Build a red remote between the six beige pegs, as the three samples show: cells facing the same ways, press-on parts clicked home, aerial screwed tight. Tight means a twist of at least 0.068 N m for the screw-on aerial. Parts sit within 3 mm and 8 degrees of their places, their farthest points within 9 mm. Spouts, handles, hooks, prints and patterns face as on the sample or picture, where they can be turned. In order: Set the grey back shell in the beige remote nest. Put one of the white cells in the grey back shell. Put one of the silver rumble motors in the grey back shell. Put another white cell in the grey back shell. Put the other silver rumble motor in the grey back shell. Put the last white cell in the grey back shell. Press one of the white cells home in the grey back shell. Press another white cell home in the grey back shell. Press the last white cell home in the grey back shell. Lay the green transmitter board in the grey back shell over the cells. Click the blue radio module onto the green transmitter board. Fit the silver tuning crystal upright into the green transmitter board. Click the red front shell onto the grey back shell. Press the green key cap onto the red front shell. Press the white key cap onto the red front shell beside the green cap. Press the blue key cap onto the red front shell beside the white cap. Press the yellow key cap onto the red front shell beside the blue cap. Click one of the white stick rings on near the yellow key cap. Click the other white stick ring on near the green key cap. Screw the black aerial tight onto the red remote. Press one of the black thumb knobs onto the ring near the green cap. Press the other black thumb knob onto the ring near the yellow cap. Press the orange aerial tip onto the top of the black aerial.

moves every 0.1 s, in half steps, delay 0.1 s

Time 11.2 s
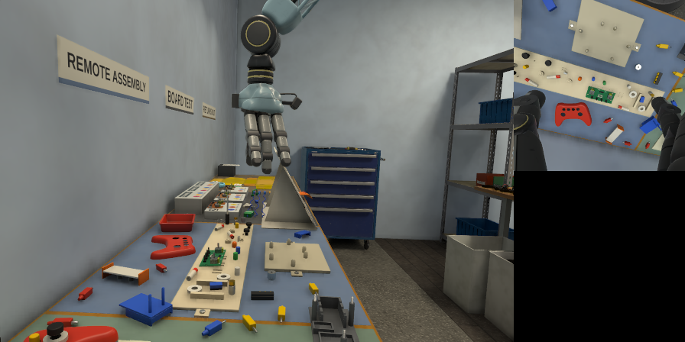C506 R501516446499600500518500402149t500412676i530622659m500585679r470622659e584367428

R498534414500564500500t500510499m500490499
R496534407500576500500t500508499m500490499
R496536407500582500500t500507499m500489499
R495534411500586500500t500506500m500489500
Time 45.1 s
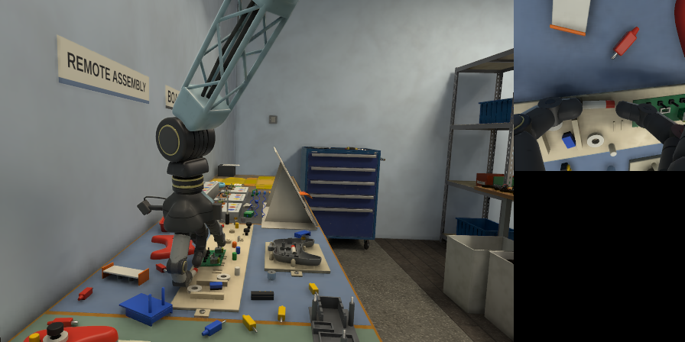C506 R469571415502599512516488598041t500466658i530625657m500531660r470624657e534421358

Rt500507500
Rt500501500m500499500
Ri500498501m500496498r500499501
Rt500501499i500493506m500493497r500493506
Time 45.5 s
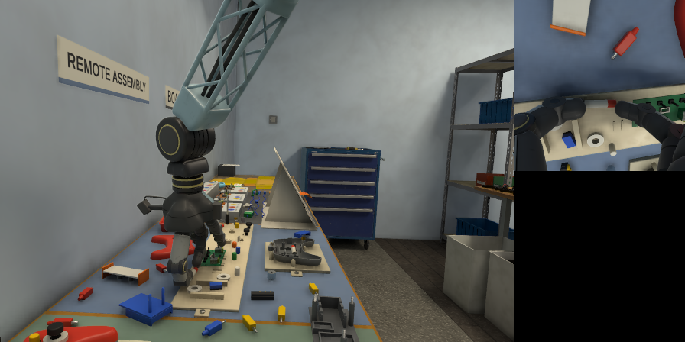C506 R469571415502599512516488598036t500470658i530625657m500530661r470624657e534421358

R500498500t500502499i500493506m500493497
R500486500t500503499i500492506r500492506
R503472503i500492506r500492506
R517458513i500492506r500492506
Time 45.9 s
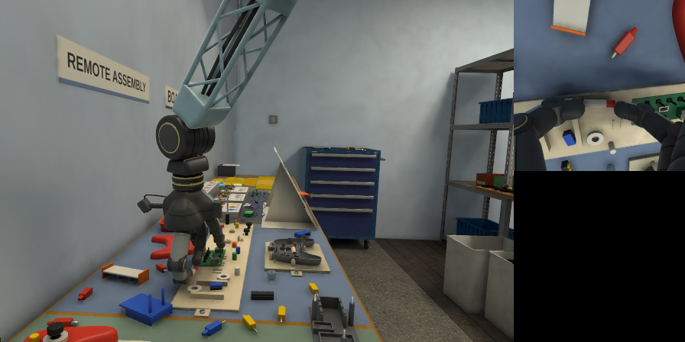C506 R469569415502599512516488598036t500470658i530616664m500529660r470616664e534420358

R534456525i500492505r500492505
R556466542498498499500i500492505r500492505
R574480553496496499500i500492505r500492505
R584490560494494500500i500492505r500492505
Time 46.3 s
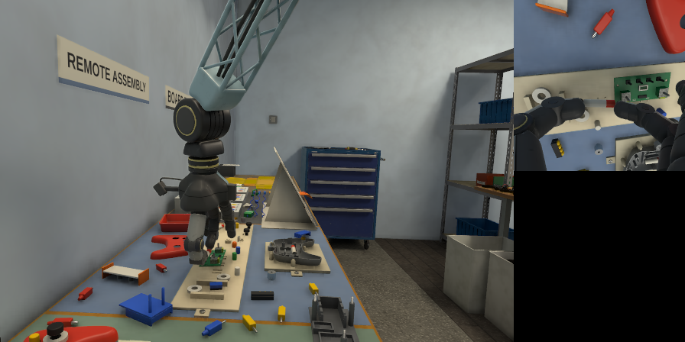C506 R477562421501599511515489598036t500470658i530607670m500529660r470607670e538411360

R588494563494494500500i500492505r500492504
R588496563494494500500
R588496561494494500500
R586494561494494500500t500504498i500499500r500496502
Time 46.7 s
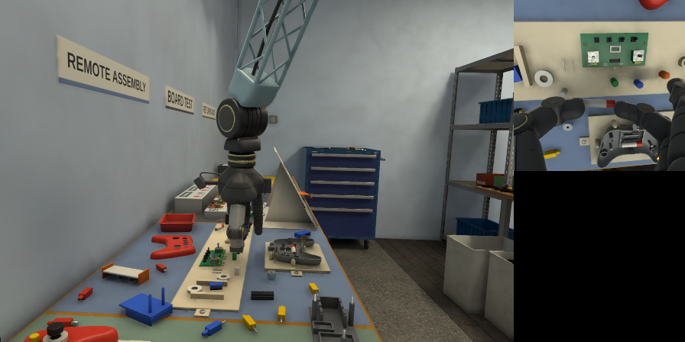C506 R495561434500600507510493599036t500470658i530599675m500529660r470598675e541400376

R584494560494494498500e525468578
R577498556494496498500e521476569
R567502547496496499500i500498501r500499500
R548508535
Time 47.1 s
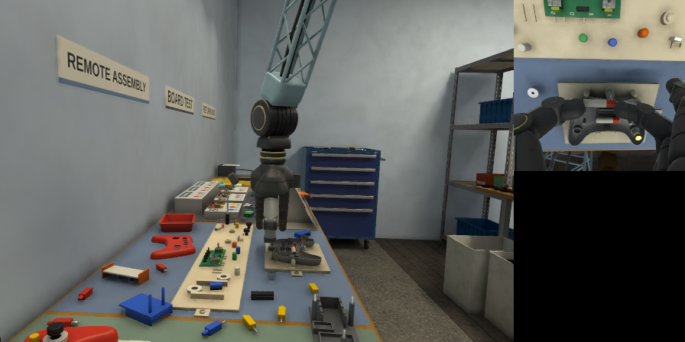C506 R513560447500600503506497600036t500470658i530598675m500529660r470595677e548392395

R532512524498500499500
R516512511
hold
hold
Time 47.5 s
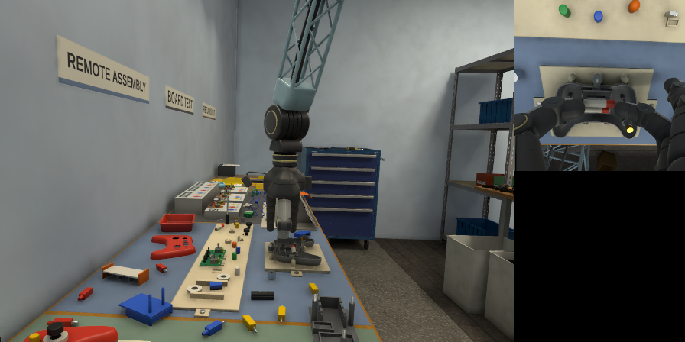C506 R517562450500600502506498600036t500470658i530596676m500529660r470594676e549392401

hold
R501500498500494500500
R499504496500488500500
R500508494500488500500
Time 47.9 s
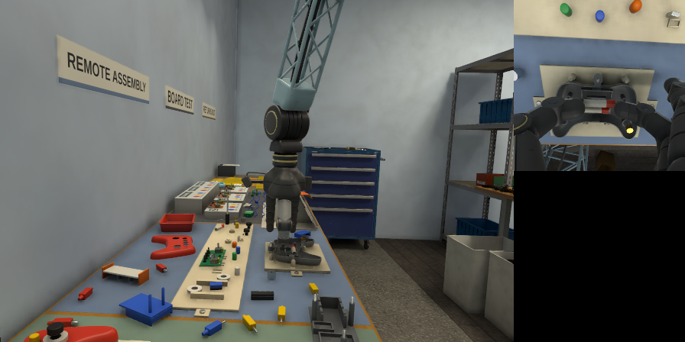C506 R517563449500600503502497600036t500470658i530596676m500529660r470595676e549392401

R501512496500492500500
R501514498
R501514498
R501512498
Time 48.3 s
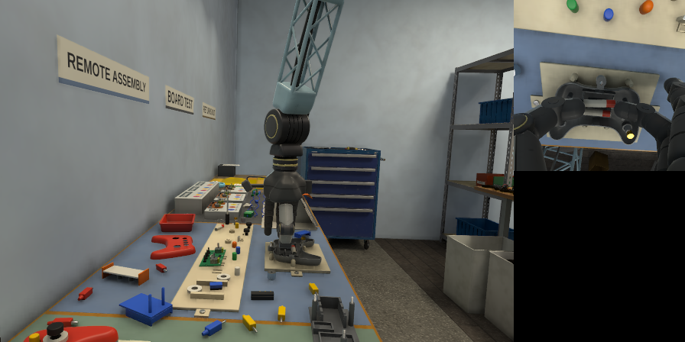C506 R517565449500600502498498600036t500470658i530596676m500529660r470595676e548394402

R500510500
R500508500
R500508500
hold
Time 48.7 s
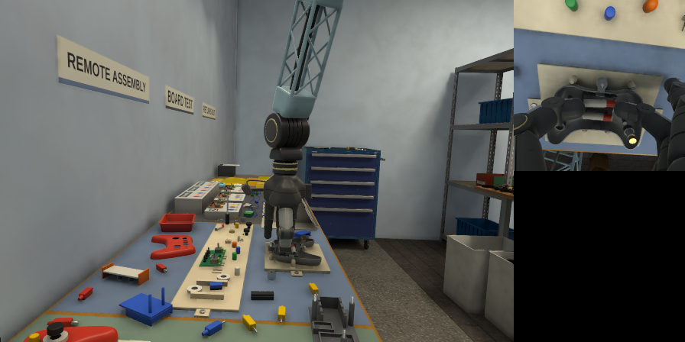C506 R517567449500600502498498600036t500470658i530596676m500529660r470595676e547395403

R501504502
hold
R499504502
R499502502
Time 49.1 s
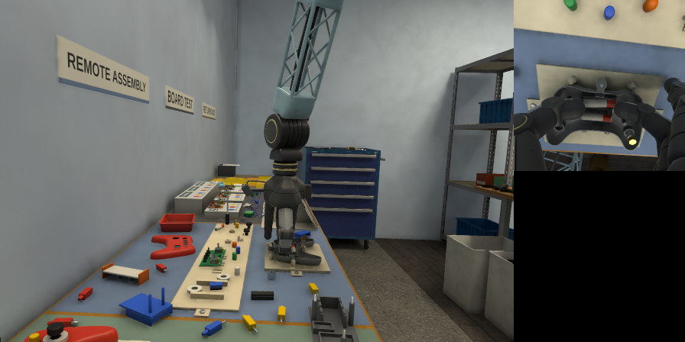C506 R517567449500600502498498600036t500470657i530596676m500529660r470595676e547395404

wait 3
Rt500503499m500495498
Rt500501500m500498500
Rt500499500m500501500
hold
Rt500498500m500502500
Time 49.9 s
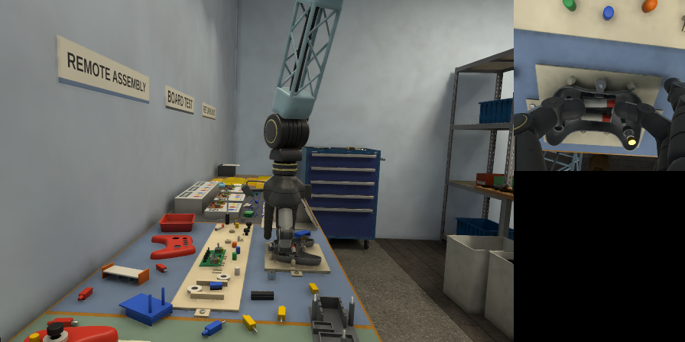C506 R517567449500600502498498600036t500470657i530596676m500529660r470595676e547395404

hold
Rm500501500
Rt500498501
hold
R500492500t500498501
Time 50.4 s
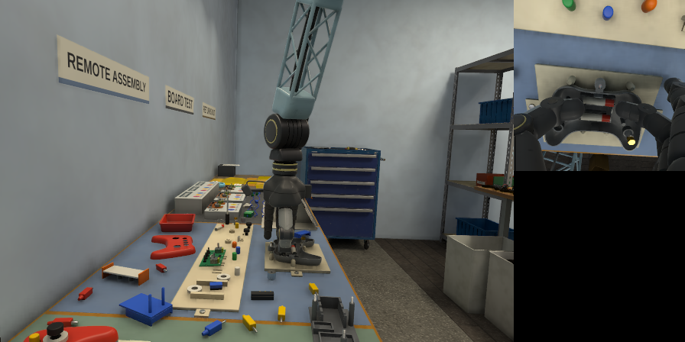C506 R517567449500600502498498600038t500469657i530596676m500531660r470595676e547395404

R500482500t500501501i500529481m500498500r500530481
R496470505502498501500t500505501m500495500
R493466517501494498500t500509500m500491500
R480470540501474498500t500510500m500489500
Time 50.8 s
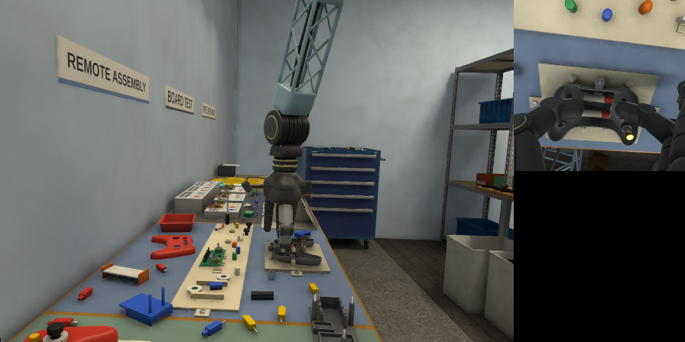C506 R517563450499600503498497600034t500470658i530620661m500528660r470620661e549392402

R467478561500452500500t500501499i500502498m500498499r500501499
R462488579500430500500t500497500i500501499m500499500r500501499
R461494584500416500500t500499500m500498500
R462498580500410500500t500503500m500496500
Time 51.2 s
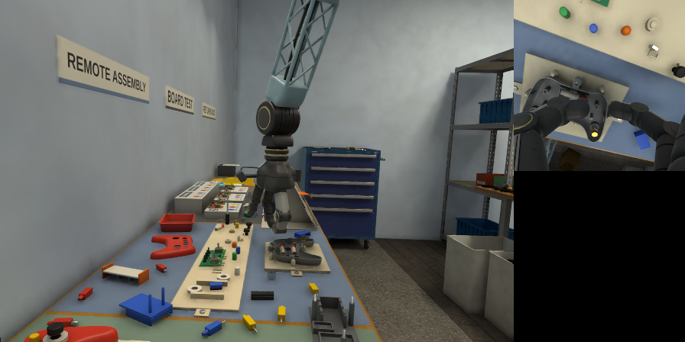C506 R511559461499600503468497595024t500475658i530623659m500522660r470623658e550393409

R463498575499408502500t500505500
R464498571499408502500t500502499m500498499
R465498569501410502500t500503498i500499500m500496498r500496503
R466498567501410502500t500502500i500502498m500499500r500500499
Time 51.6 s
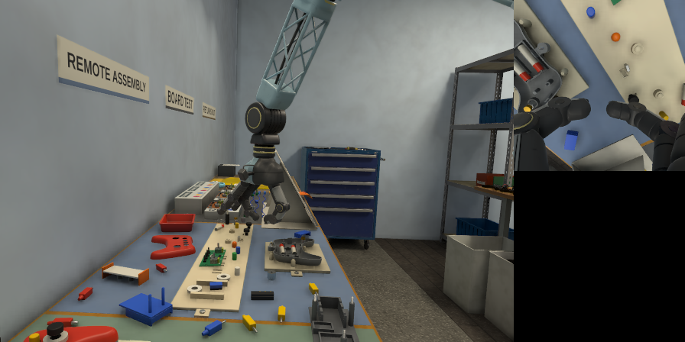C506 R503559478497600502412497548018t500477658i530623659m500519660r470624657e556398431

R468498566499410502500t500501500i500502498m500499500r500501500
R467498569499408502500t500502499i500501499m500496499r500497503
R464498573499408502500t500499500i500504496m500501500r500502499
R461498576499410502500t500501501i500505496m500502501
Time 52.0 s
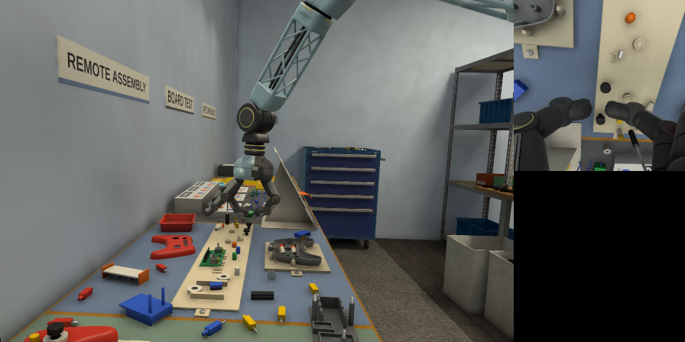C506 R496558492496600500401496484013t500479657i530620662m500516659r470622659e562406447

R460500580498412501500t500500501i500505496
R460506578498422501500i500505496
R464512571499438502500
R475522549499460502500
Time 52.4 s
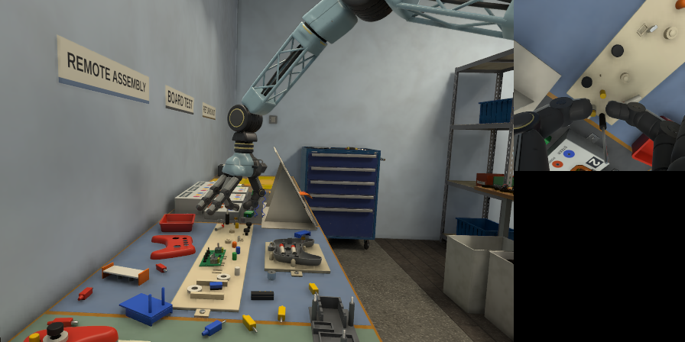C506 R489558506497600497423496436016t500479658i530624658m500518660r470625657e565416458

R486528527501480502500
R493522508
hold
R501500498
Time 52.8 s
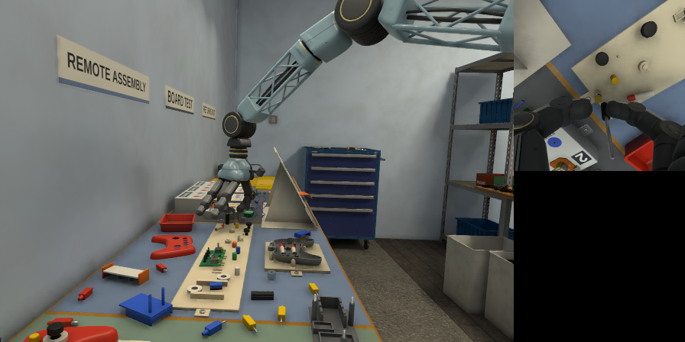C506 R485563514497600496437495422016t500479658i530625657m500518660r470625657e565427463

R501500498500500500500
hold
hold
R500510500
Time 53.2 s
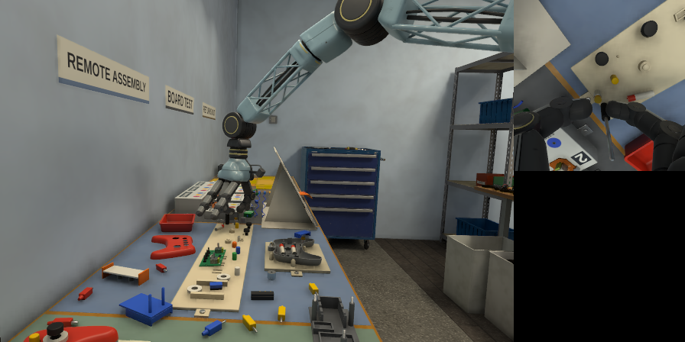C506 R485563514497600496437495422016t500479658i530625657m500518660r470625657e565427463

R499520502
R500526500
R500520500
R500516500
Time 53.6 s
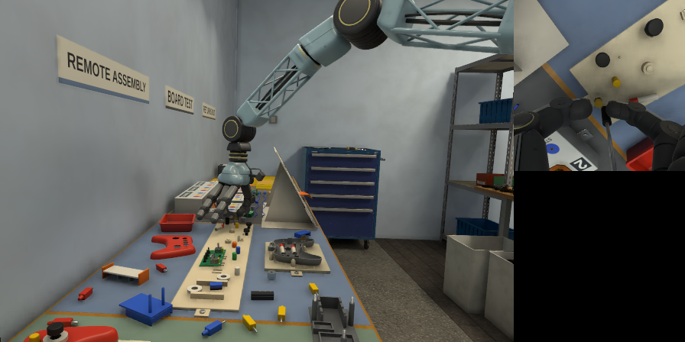C506 R485567514497600496437495423016t500479658i530625657m500518660r470625657e564429463

R500512500
hold
hold
hold
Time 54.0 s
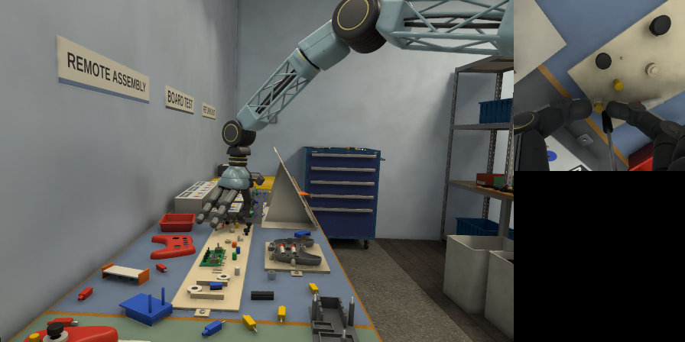C506 R485569514497600496437495423016t500479658i530625657m500518660r470625657e564431464

hold
Rt500502500m500498500
Rt500505500m500495500
Rt500505500
Rt500505500m500495500
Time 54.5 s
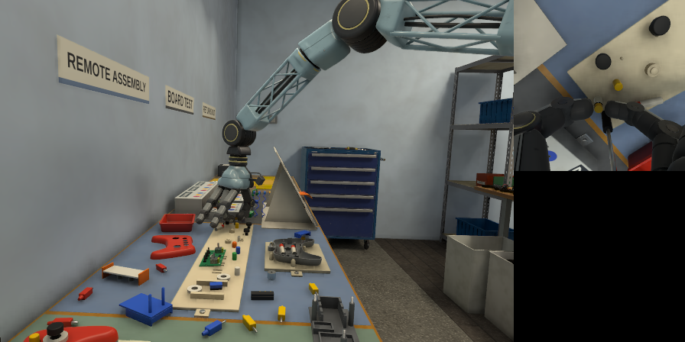C506 R485569514497600496437495423011t500481658i530625657m500516660r470625657e564431464

Rt500501500m500499500
Rt500500499i500499501m500497498r500499501
Rt500501498i500495504m500495497r500496503
Rt500503497i500493506m500492496r500491507
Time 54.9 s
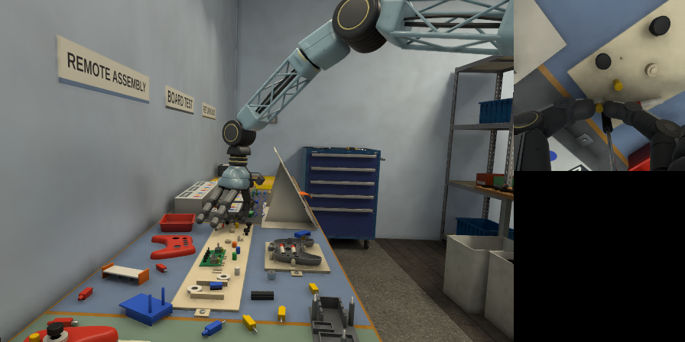C506 R485569514497600496437495423007t500483658i530624658m500514660r470624658e564431464

R500498500i500493506m500494497r500492507
R501484498t500504498i500492506m500493497r500492506
R504466493i500492506r500492506
R517456472499490502500i500492506r500492506
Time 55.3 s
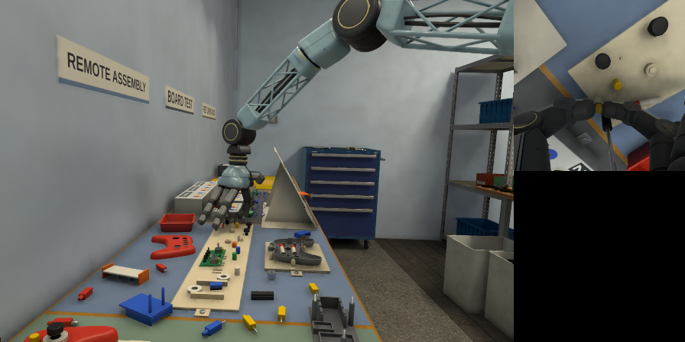C506 R485566513497600496437495422006t500483657i530614666m500513659r470611668e564428463

R530458446499478502500i500492505r500497502
R546470422500462500500t500504498i500492505e521416479
R554482408501446498500
R557492400498432499500i500493504r500499501
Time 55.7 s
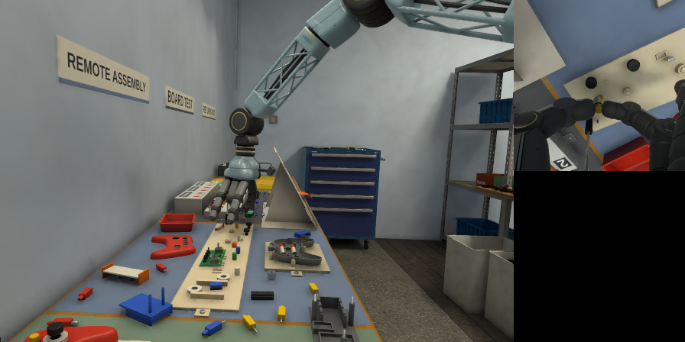C506 R493560499497600496459495409006t500483657i530605671m500513659r470608670e569412460

R557496400498424499500r500497501
R559498401498418499500
R557498398499414498500i500497501r500498501
R557498400499410498500i500497501r500495503
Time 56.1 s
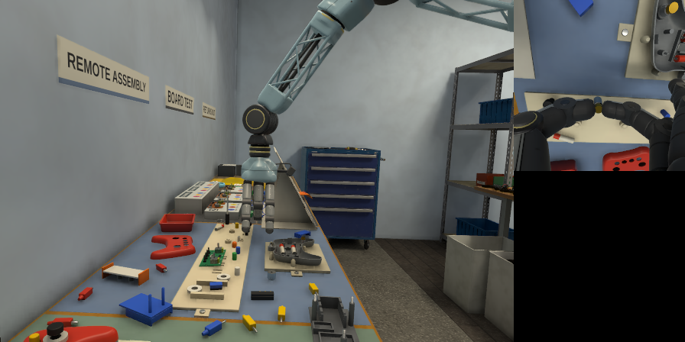C506 R504560481499600495507495400006t500483657i530600674m500513659r470604672e573403458

R557498400498410499500r500494503
R557498400498412499500i500496501r500496502
R557498398498414499500i500497501r500497501
R557498398499420498500r500497501
